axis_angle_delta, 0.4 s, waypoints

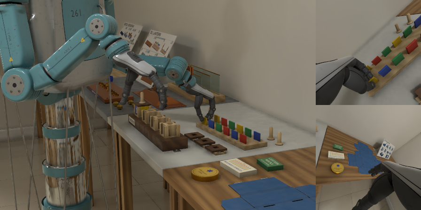R 427 -201 242, 0 0 -100, 100 0 0, 96, tips 15 -12 123, 21 106 124, 4 106 125. L 357 401 43, 0 0 -100, -62 -78 0, 9, tips 15 -36 124, 21 -61 125, 4 -59 125. Base. Camera 1069 -1372 553, -44 87 -23, 89 45 -3

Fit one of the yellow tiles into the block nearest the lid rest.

left position: 0.0 0.0 -0.2; rotation: -0.69 0.41 -0.59 0.7; gripper: 0.0; thumb: 0.0 -0.5 0.0; index: 0.0 0.7 0.0; middle: 0.0 0.8 0.0
base: 0.0 0.0 0.0
